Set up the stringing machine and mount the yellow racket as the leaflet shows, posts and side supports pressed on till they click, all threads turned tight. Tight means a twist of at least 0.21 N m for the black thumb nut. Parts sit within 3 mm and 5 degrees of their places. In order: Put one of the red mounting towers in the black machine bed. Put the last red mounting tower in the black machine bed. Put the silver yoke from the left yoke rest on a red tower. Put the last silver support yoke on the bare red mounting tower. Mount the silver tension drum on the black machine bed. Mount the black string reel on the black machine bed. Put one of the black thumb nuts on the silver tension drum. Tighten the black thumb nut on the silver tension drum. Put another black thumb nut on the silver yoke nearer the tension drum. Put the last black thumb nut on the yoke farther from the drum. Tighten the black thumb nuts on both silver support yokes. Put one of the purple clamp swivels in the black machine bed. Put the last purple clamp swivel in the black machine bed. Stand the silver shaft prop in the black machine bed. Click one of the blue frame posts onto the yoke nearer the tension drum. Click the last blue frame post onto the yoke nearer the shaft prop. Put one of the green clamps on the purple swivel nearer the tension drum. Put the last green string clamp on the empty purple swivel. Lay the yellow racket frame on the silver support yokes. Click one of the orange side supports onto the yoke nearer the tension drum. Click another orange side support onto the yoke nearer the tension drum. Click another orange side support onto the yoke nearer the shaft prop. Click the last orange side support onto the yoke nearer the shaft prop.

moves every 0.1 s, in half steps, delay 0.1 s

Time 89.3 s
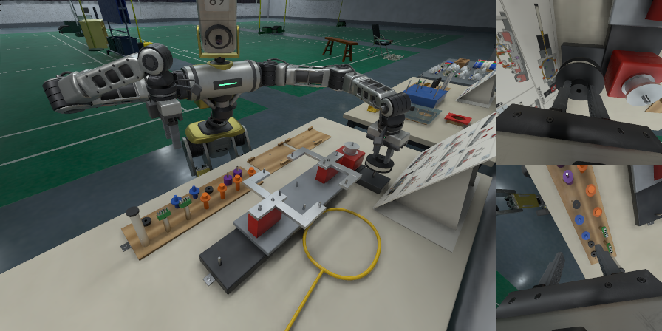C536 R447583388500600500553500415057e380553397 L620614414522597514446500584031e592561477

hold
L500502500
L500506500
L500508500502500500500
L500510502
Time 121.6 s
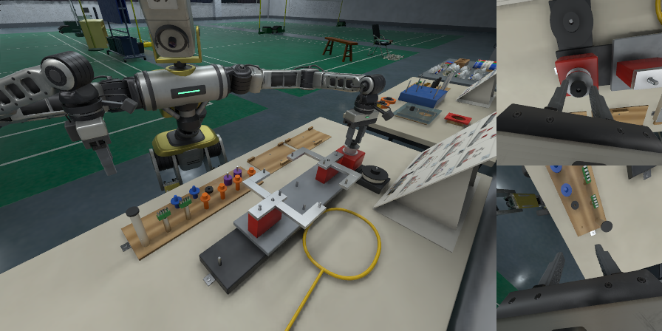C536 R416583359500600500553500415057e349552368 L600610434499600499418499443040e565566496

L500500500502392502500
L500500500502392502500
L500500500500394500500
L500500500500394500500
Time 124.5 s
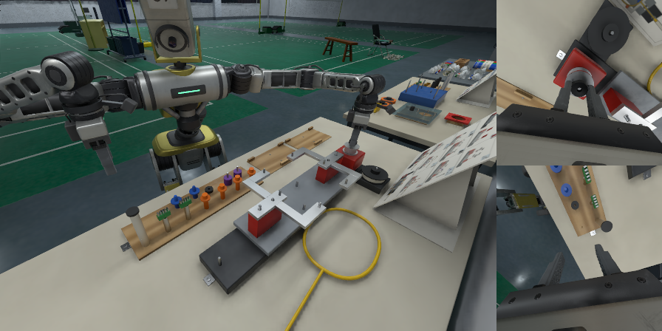C536 R416583359500600500553500415057e349552368 L600610434499600500440500420028e565567496

L500500496498608500500
L500500496498608500500
L500500496498608500500
L500500496498608500500
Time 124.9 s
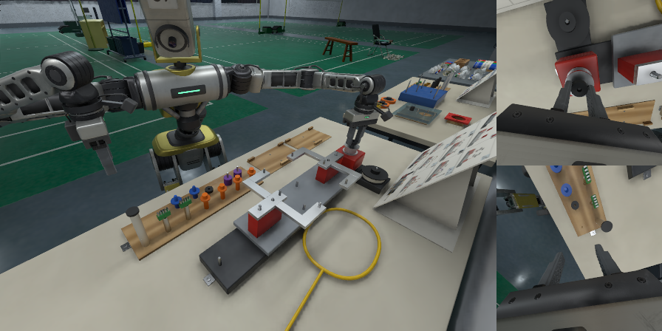C536 R416583359500600500553500415057e349552368 L601610434500600500401500490028e565567495

L498500496498608500500e502492502
L498500496498608500500
L498500496498608502500
L498500496498608502500
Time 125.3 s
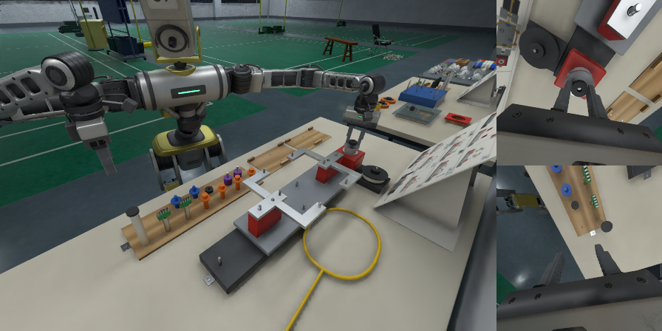C536 R416583359500600500553500415057e349552368 L601610434500600500419500558028e565566496

L498500496498608500500
L498500496498608500500
L498502498498608500500
L500502498498606500500
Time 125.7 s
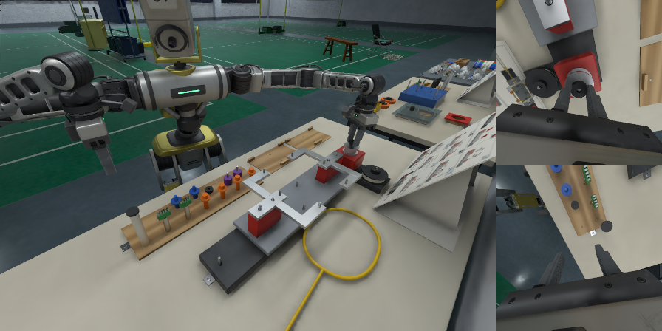C536 R416583359500600500553500415057e349552368 L600610434500600500488500599027e565566496

L500502498498606500500
L500502498498608500500
L500502498498606500500
L500502496498572500500
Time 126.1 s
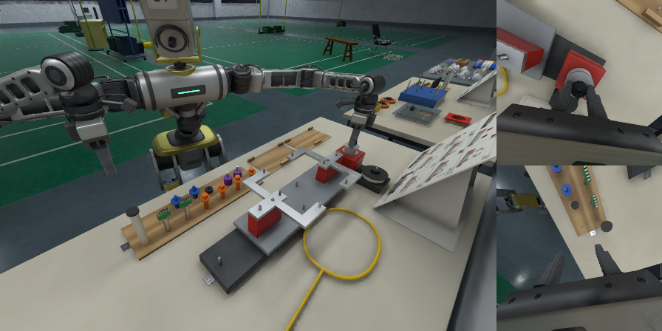C536 R416583359500600500553500415057e349552368 L600610434499600500572500570027e565566496

hold
L500500496498504500500
hold
L500500500500500500500
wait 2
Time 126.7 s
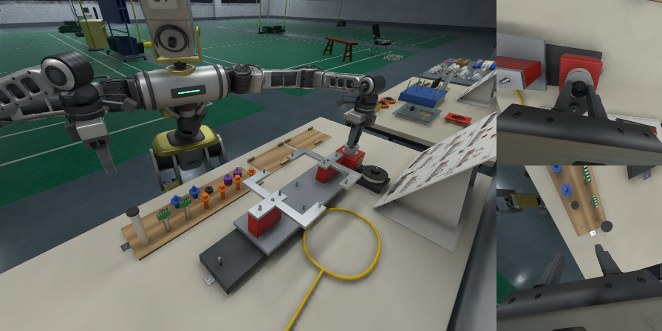C536 R416583359500600500553500415057e349552368 L601610434499600500580500561027e565566495

hold
L500500498500500500513
hold
L500500500500498500500
L500500500498470500500
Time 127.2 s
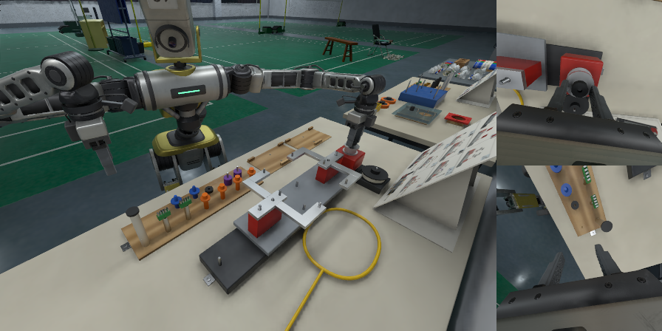C536 R416583359500600500553500415057e349552368 L600610434499600500579500561040e565566495

L500500498498428500500
L500502498500402500500
L500502500502394502500
L500500500500392502500
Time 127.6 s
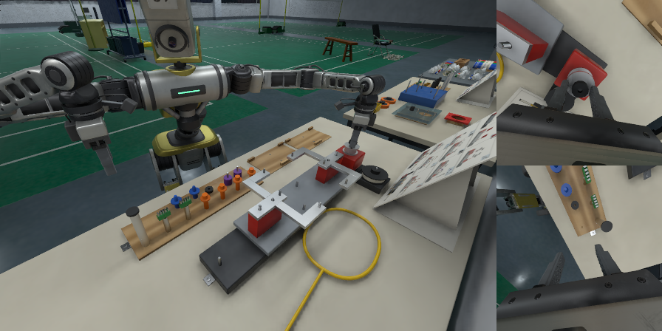C536 R416583359500600500553500415057e349552368 L600610434499600500525501597040e565567495

L500500500500392500500
L500500500500392500500
L500500500500392500500
L500500500500392500500
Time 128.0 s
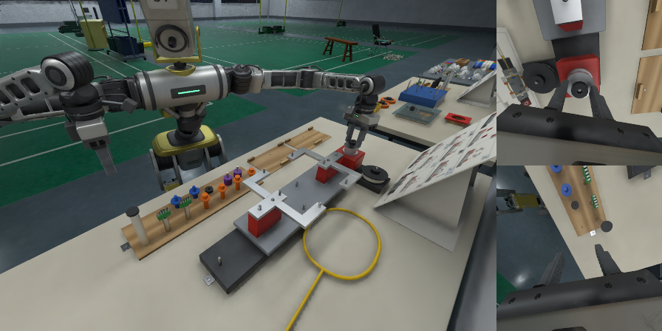C536 R416583359500600500553500415057e349552368 L600610434500600499445500583040e565567496

L500500500500394502500
L500500500500394502500
L500500500502392502500
L500500500502392500500
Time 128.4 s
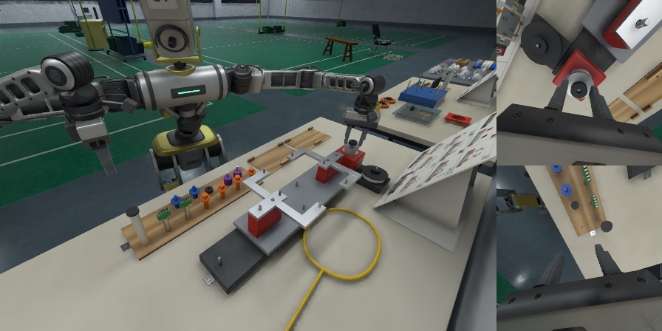C536 R416583359500600500553500415057e349552368 L600610434499600499404499526040e565567496

L500500500500394500500
L500500500500394500500
L500500500500392500500e500494504
L500500500500392500500
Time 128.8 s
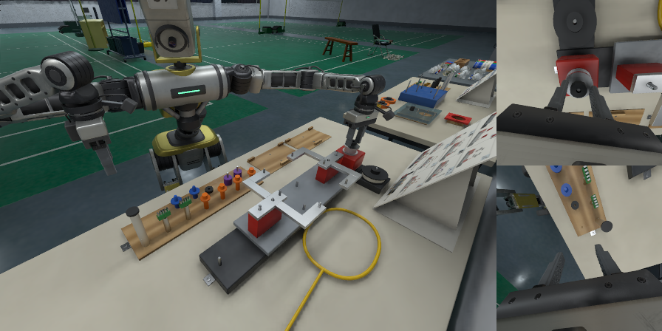C536 R416583359500600501553500415057e349552368 L600610434500600499421499438040e565567496

L500498500500392502500
L500500500502392502500
L500500500502394500500
L500500500500394500500
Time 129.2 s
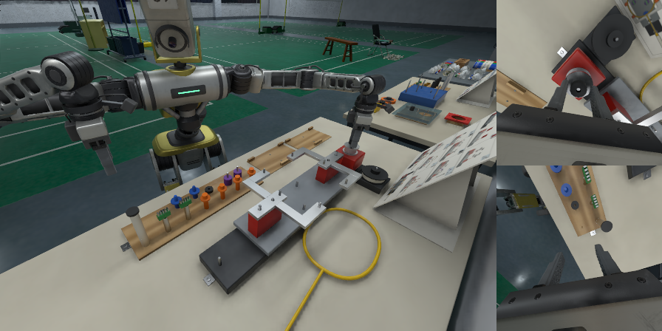C536 R416583359500600501553500415057e349552368 L601610434499600500482499402040e565567495

L500500500500392500500
L500500500500392502500
L500500500500394502500
L500500500500392500500
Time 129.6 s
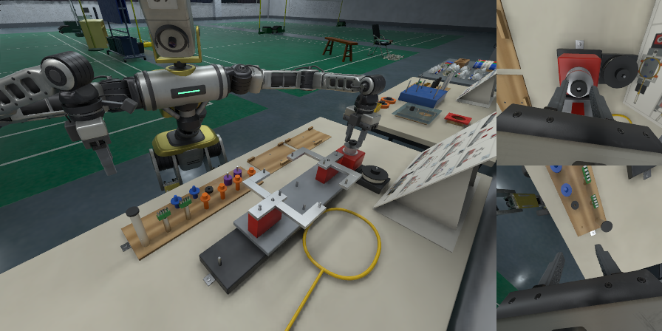C536 R416583359500600500553500415057e349552368 L601610434499600499568500426040e565567495

L500500500502392500500
L500500500502422502500
L500500500500466502500
hold
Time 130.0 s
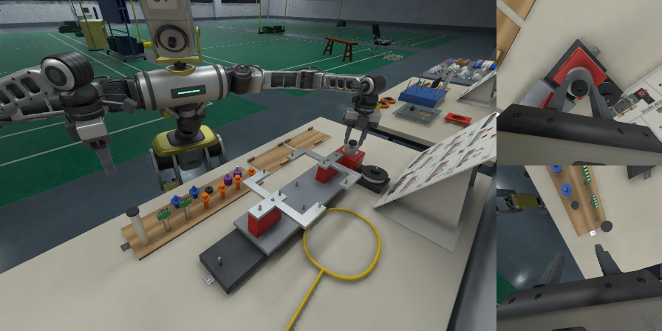C536 R416583359500600500553500415057e349552368 L601610434499600500596501473040e565568495

hold
L500500500500500500479
hold
hold
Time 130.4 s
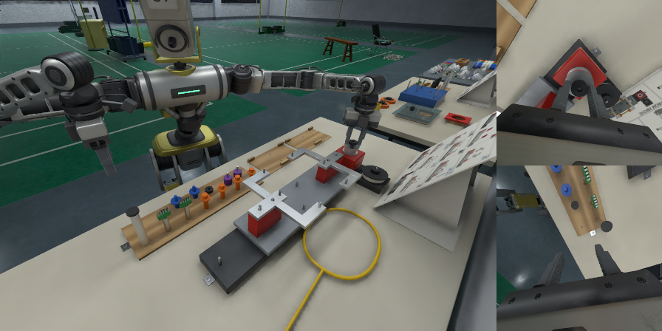C536 R416583359500600500553500415057e349552368 L601610434499600499597501475028e565568495

hold
L500500500500502500500
L500500500500530498500
L500500500500574498500
L500500500500600500500
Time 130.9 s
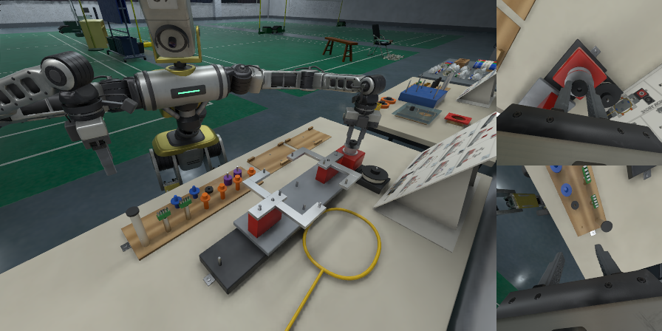C536 R416583359500600500553500415057e349552368 L600610434500600500591500458028e565568495

L500500500498606500500
L500500500498606500500e500492504
L500500500500608498500
L500500498498608498500
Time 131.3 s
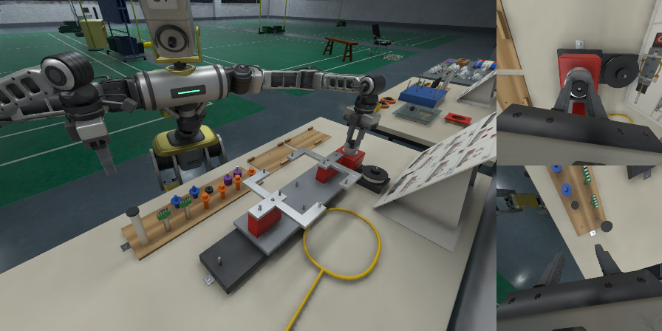C536 R416583359500600500553500415057e349552368 L600610434499600500532500405027e565567496

L500500498498608500500
L500500498498608500500
L500500498498608500500
L500502498498608500500
